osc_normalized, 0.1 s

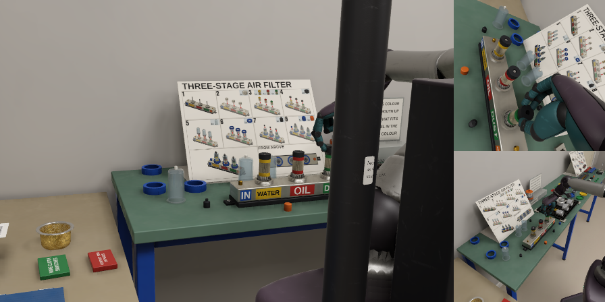R 511 -238 129, 0 0 -100, 73 68 0, 20, tips 15 28 124, 24 62 125, 5 63 125, -10 42 56, -22 41 51. Base. Camera -508 519 409, 88 -41 -23, -41 -91 2

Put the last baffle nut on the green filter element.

[0.000, 0.000, 0.000, 0.000, 0.000, 0.000, 0.89, 0.000, 0.000, 0.000, 0.000, 0.000, 0.000, 0.000, 0.000, 0.000, 0.000, 0.000, 0.000, 0.000, 0.000, 0.000, 0.000, 0.000, 0.000]
